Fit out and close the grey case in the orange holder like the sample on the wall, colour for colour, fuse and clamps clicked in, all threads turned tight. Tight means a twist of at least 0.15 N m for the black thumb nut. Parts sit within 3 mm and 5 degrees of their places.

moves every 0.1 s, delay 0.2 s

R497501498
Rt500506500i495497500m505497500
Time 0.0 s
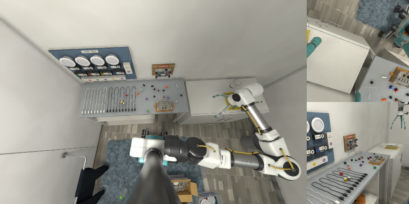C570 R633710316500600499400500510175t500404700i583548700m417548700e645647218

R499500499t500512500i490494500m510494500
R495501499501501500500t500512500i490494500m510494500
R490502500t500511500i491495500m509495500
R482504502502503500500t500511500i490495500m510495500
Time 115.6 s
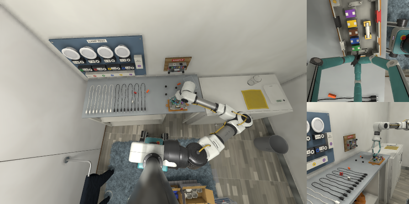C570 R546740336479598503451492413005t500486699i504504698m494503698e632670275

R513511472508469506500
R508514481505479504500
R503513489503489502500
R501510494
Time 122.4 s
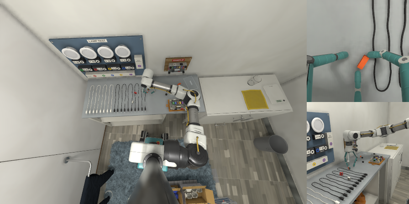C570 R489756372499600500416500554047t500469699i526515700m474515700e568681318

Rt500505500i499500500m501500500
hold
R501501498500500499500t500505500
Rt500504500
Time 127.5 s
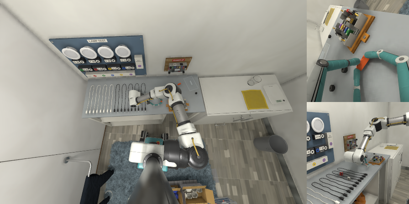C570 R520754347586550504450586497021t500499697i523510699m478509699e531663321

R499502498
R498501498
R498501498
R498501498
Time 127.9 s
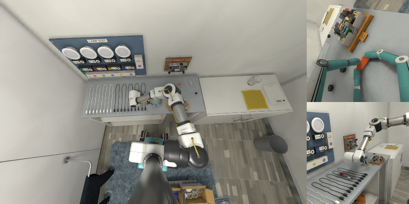C570 R520755347586550504450586497021t500499697i523510699m478509699e530663320

R498501497
R498501497
R498501497
hold
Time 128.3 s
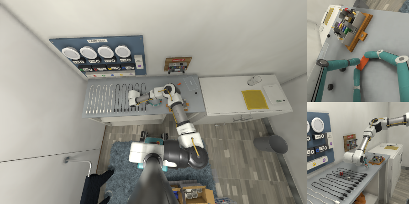C570 R519755347586550504450586497021t500499697i523510699m478509699e530664320

R500501498
hold
hold
hold
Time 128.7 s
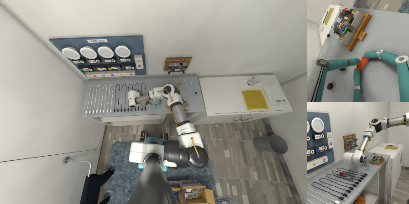C570 R518755347586550505450586497021t500499697i523510699m478509699e529664320

hold
R501500498t500499500i492499498m507499498
R501499498t500489502i496501499m503501499
Rt500477502i501504500m498504500
Rt500473502i503505501m496505501
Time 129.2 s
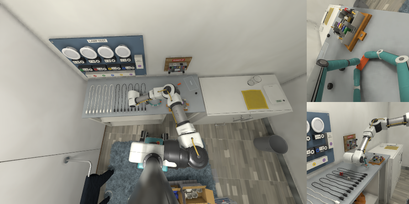C570 R518755347586550505450586497021t500498697i523510699m478509699e529664320

R500498497i503504500m496505500
R500496497m497503500
R500488498500500502500i501501500
R502480498500500506500
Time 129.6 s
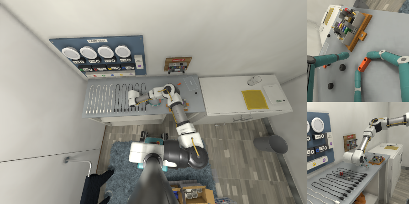C570 R518754347586550505450586497047t500470700i526515699m474515699e529664320

R505473499499500515500e530467507
R509471498498500526500e555453508
R513474499498500538500e584453505
R515480498497500548500e612466496
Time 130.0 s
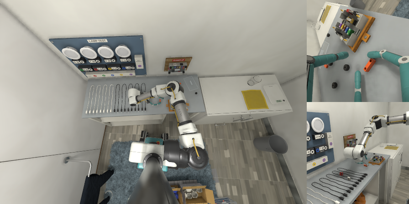C570 R519748347581558505442581496049t500469700i527516700m473516699e534658321

R517486499497500553500e631484482
R518491499497500554500
R516496499498500546500
R513500499499501536500
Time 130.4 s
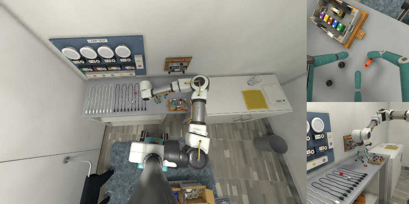C570 R520745347541591502409541494049t500469700i527516700m473516699e568642321

R507504499499501523500
R503505500
hold
R500503499500500501500
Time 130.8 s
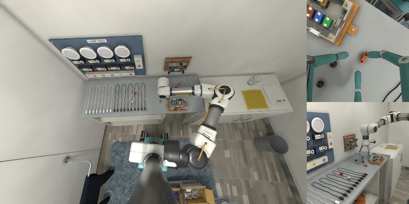C570 R520745347502600500400502494049t500469700i527516700m473516699e599647309

hold
hold
R500501498
hold
R499502498
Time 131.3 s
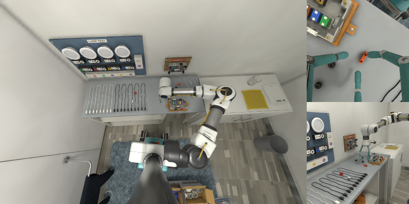C570 R520746347500600500400500494049t500469700i527516700m473516699e603648308

R498507498
R497513498500501500500
R497520498
R497524498
R498524498
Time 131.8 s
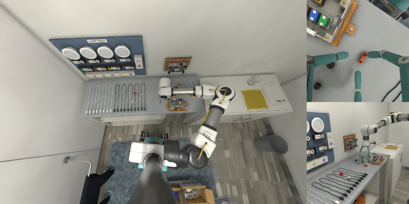C570 R520747347500600500400500494049t500469700i527516700m473516699e602649308

R499521498t500505500i496497500m503498500e489514507
R500515498m504498500
R500510498t500505500i496497500m504498500
Rt500505500i495498500m504498500
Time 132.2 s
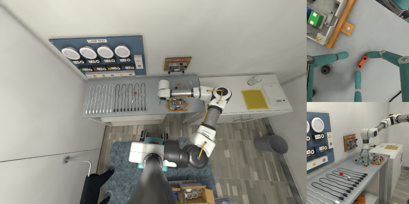C570 R519755347500600500400500495047t500470700i526515700m474515699e601654309

Rt500505500i499500500m499500500
Rt500505500m499500500
Rt500505500
R501501499t500505500
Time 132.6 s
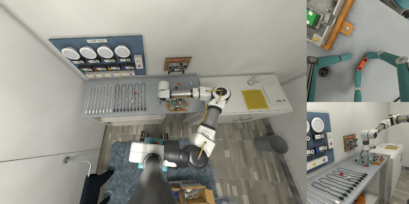C570 R519757347500600500400500495037t500478700i523512700m476513700e600654309

Rt500505500
Rt500505500
Rt500505500
Rt500505500
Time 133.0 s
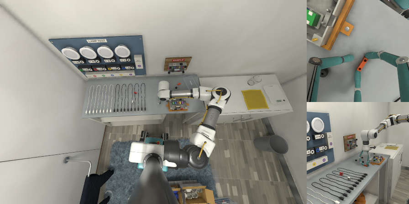C570 R519757347500600500400500495034t500484700i523513700m475514700e600654309

Rt500505500
Rt500505500
Rt500505500
R500499498t500505500
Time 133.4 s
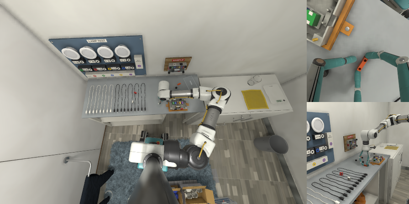C570 R519757347500600500400500495030t500491700i523513700m475514700e600654309

R500496498t500503498i494497498m506497498
R501489498t500504497i490495497m510495497
R504482497
R514473496t500503499i490496498m510496498
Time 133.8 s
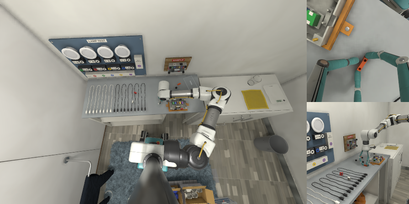C570 R519756347500600500400500495025t500497699i522512699m475513699e600654309

R526468493t500502500
R545468491e529484478
R562473488499500500500e540485467
R577482486
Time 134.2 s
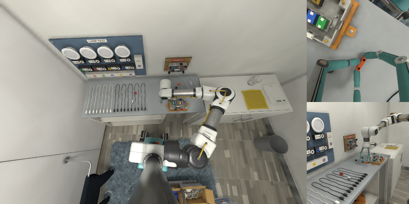C570 R523749346500600500400500495020t500500697i521509699m477511699e605650306

R585490484
R588498484499499500500
R586504484e538507450
R576511486499499499500
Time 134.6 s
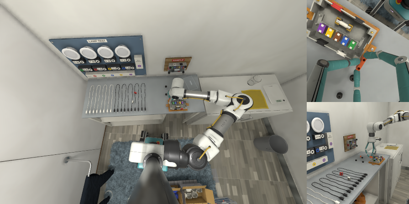C570 R545742343499600500400499495020t500500697i521509699m477511699e622646291

R563517488
R543520491
R526520494
R512515496
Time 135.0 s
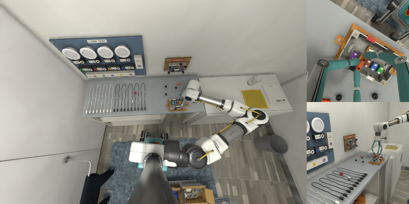C570 R570744340499600499400499494020t500500697i521509699m477511699e635649272

R504510497
hold
hold
hold
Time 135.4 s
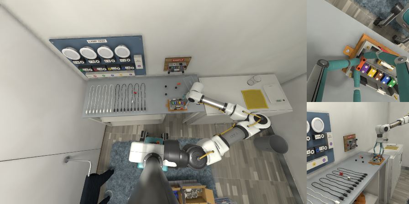C570 R577750338500600498400499493020t500500697i521509699m477511699e637651268

hold
R499501499499501500500
R500501499499501501500
R500502499499501502500
R500503498499501503500
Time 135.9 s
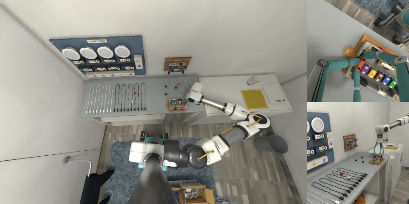C570 R577750338500600498400499494020t500500697i521509699m477511699e637651268

R500504498499501503500
R499505498499501502500m509498498
R499507499t500502499
R499507498
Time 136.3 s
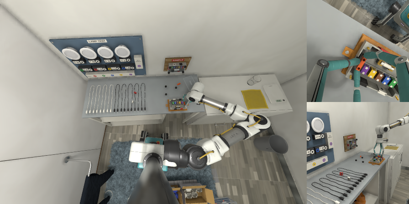C570 R577751338496600497400496495020t500500697i521509699m477511699e637652268

R500507498
R500506498i490498498
R500505498t500501500
hold
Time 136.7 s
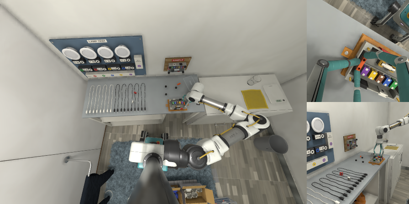C570 R577753338496600496400496496020t500500697i521510699m477511699e637653268

hold
hold
Rt500503498i487495496m513495497
R500502498t500511495i477490492m522490493
R500503498t500517491i468484487m532484488
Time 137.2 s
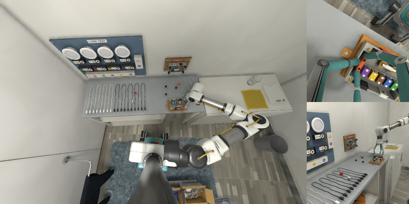C570 R577754338496600496400496496020t500500697i521510699m477511699e637653268

R500504499m533484488
R500505499t500514493i468485486m533484487
R500506499t500513494
R500507498i468486487m532486488
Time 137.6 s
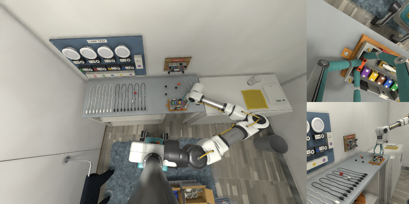C570 R577754338496600496400496496021t500504695i520509699m477510699e637653268

R500508498
R500509498
R500510498
R500511498
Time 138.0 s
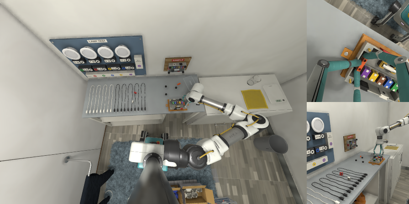C570 R577755339496600497400496495021t500503695i520509698m478510698e637654269

R500512498t500515494i469485488m531485489
R499513498
R499501499500500500500
hold
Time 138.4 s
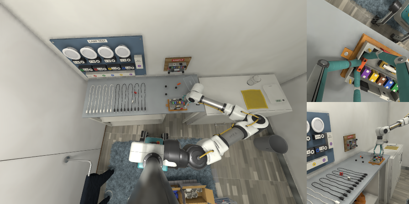C570 R577755339495600497400495495020t500503695i520509698m478510698e638654269

hold
hold
hold
hold
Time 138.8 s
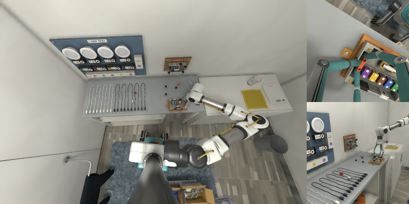C570 R577755339495600497400495495020t500503696i520509699m478510698e637654268

R499501498499500499500t500513494i475488490m525488491
R499500498t500505498i490495497m510495497
Rt500499500i501500500m500500501
Rt500499500i501501500m499501500
Rt500498500i501501500m499501500
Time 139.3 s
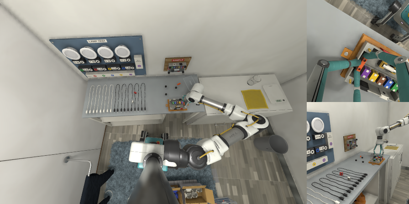C570 R577755338496600497400496496020t500502696i521509699m477510698e637654268

Rt500498500i502501500m498501500
R500499498t500493500i504502500m496502500
R500496498t500479502i510507500m489507500
R500489498t500474503i514510500m486510500
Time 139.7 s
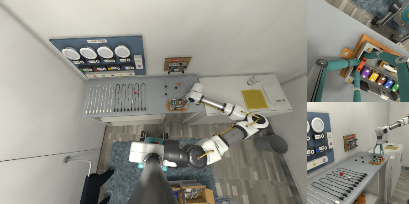C570 R577755338496600496400496496022t500499696i522510699m476512699e637654268

R499483499t500486502i507506500m493506500
R498479503500503500500t500491501i505504500m497504500
R497480510500507499500t500494501i500500501m500501501
R496485524499515499500i499499501m501499501
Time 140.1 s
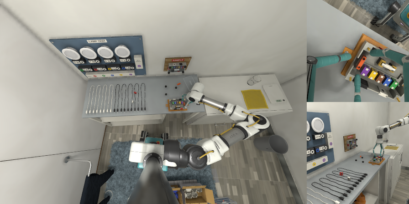C570 R577752338496600496400496496058t500475699i534519699m463520699e637653268

R494491539499524498500t500497500i496498500m503498500e473494549
R491496557499535498500i495498500m504497500e463496562
R488498570500543497500i496498500m504498500e455498568
R487500578500548497500i496498500m504498500e445503574
